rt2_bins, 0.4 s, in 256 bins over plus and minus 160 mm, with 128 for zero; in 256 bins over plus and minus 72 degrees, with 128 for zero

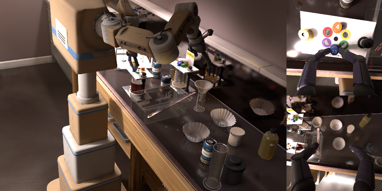R 415 -421 486, 54 17 -82, 3 -98 -18, 84, tips 0 -51 146, 0 50 146. L 371 152 198, 21 2 -98, 8 -100 0, 16, tips 0 17 146, 0 -15 146. Base. Camera -501 -1448 1059, 44 74 -50, 88 -48 7

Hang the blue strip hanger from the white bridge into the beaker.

0 128 128 128 128 128 128 84 128 128 128 128 128 128 128 127 122 128 128 128 254 128 128 128 128 128 128 128 128 128
